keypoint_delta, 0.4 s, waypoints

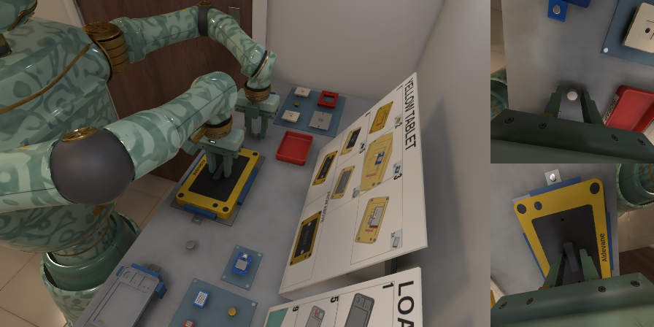R -64 524 514, 0 100 0, -93 0 37, 30. L 28 547 686, -1 100 -1, 93 0 -36, 34. Camera 565, 0 70 71, 100 1 0

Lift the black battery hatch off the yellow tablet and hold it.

R500500500 L500452500500500500500500500
